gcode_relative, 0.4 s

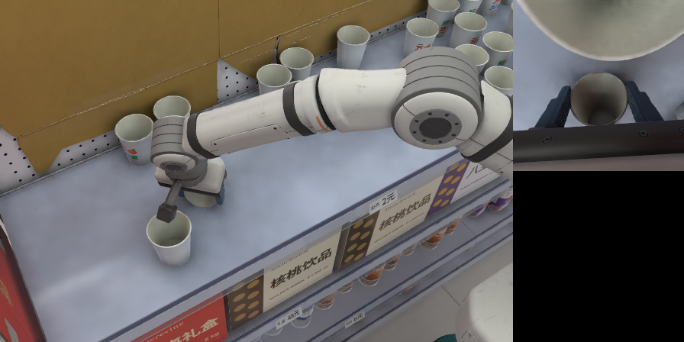R 577 460 35, 21 -21 -95, 71 71 0, 66. Camera 16 679 833, 54 -33 -78, -52 -85 0

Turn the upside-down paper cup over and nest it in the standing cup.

G91 G1 X-0.9 Y1.0 Z42.3 A1.6 B1.9 C0.0 S60.8
